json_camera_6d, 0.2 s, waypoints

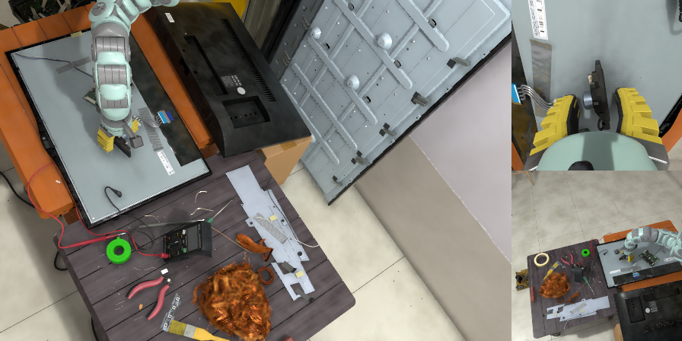R -347 -87 1171, -21 41 89, -65 62 -44, 51. Camera 1120, 20 -41 -89
{"arm": {"position": [-0.347, -0.087, 1.171], "rotation": [0.728, 0.672, -0.138, -0.652, 0.617, -0.440], "gripper": 0.051}}

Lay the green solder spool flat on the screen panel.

{"arm": {"position": [-0.340, -0.069, 1.141], "rotation": [0.653, 0.732, -0.194, -0.725, 0.530, -0.440], "gripper": 0.063}}
